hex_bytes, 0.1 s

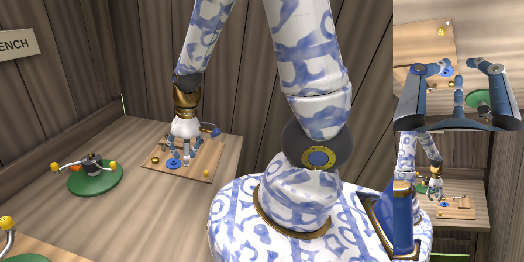R -23 411 515, -2 100 -1, -80 -2 -59, 36, tips 0 -26 146, 22 13 147, -23 13 147. Base. Camera 506, 2 52 85, 100 -3 0

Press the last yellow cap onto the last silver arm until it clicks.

86D7288468057F980CBF9800800800800800800800800800800800800
